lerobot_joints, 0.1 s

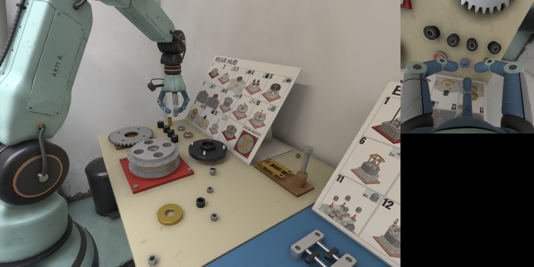R joints -32 11 98 -7 62 -35, 397 233 70, 0 -1 -100, 35 94 -1, 32, tips 0 -27 133, 19 11 133, -19 11 133. Torso joints 126. Base. Camera 66 -462 345, 49 76 -42, 84 -54 1
{"j1.pos": -31.6, "j2.pos": 11.1, "j3.pos": 97.6, "j4.pos": -7.4, "j5.pos": 61.7, "j6.pos": -34.9, "grip.pos": 22, "thumb_x.pos": 0.0, "thumb_y.pos": -26.9, "thumb_z.pos": 132.8, "index_x.pos": 19.4, "index_y.pos": 11.3, "index_z.pos": 132.8, "middle_x.pos": -19.4, "middle_y.pos": 11.3, "middle_z.pos": 132.8, "t1.pos": 126.1, "forward.pos": 0.0, "left.pos": 0.0, "turn_left.pos": 0.0}

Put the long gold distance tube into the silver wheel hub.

{"j1.pos": -34.9, "j2.pos": 14.0, "j3.pos": 94.5, "j4.pos": -7.5, "j5.pos": 62.0, "j6.pos": -30.1, "grip.pos": 20, "thumb_x.pos": 0.0, "thumb_y.pos": -26.9, "thumb_z.pos": 133.3, "index_x.pos": 17.6, "index_y.pos": 10.1, "index_z.pos": 131.8, "middle_x.pos": -17.5, "middle_y.pos": 10.2, "middle_z.pos": 131.8, "t1.pos": 126.1, "forward.pos": 0.0, "left.pos": 0.0, "turn_left.pos": 0.0}
